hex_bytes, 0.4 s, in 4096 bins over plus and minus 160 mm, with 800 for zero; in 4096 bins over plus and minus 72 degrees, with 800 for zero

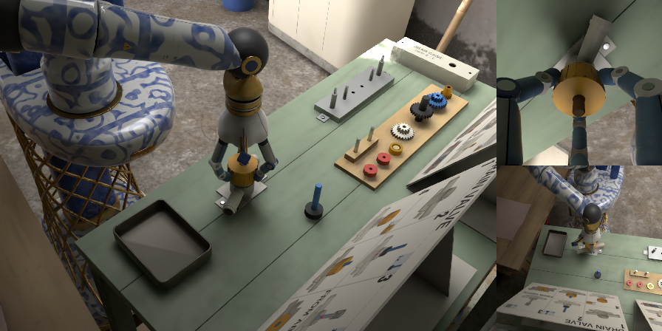R 10 655 637, 1 100 1, -88 1 48, 48, tips 0 -32 146, 27 16 146, -28 17 147. Camera 717, 2 71 70, 100 -3 0

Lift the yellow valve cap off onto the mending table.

7FC8057D57F97F9449C3A800800800800800800800800800
